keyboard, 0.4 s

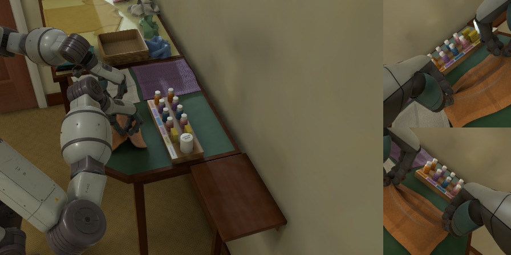R -208 1044 1102, -1 100 0, 89 1 46, 4, tips 22 52 152, 30 72 154, 6 81 153. L -266 1047 1276, -1 100 -1, -98 -2 -19, 1, tips 22 -44 154, 30 -65 155, 6 -65 154. Base. Camera 1134, 2 68 73, 100 -3 0

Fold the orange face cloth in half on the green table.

R> r3 x4 L> r3 x1
